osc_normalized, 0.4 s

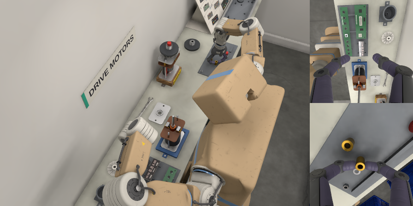R 248 -664 17, 1 0 -100, -79 -61 -1, 13, tips 0 -17 129, 0 13 130. L 296 216 317, 0 0 -100, 100 1 0, 46, tips 0 31 146, 0 -31 146. Base. Camera 4 563 1388, 28 -49 -83, -89 -45 -4

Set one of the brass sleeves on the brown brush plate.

[0.012, 0.026, 0.083, 0.000, 0.000, 0.000, 1.00, 0.000, 0.000, 0.000, 0.000, 0.000, 0.000, 0.000, 0.000, 0.000, 0.000, 0.000, 0.000, 0.27, 0.000, 0.000, 0.000, 0.000, 0.000, 0.000, 0.000, 0.000, 0.000]
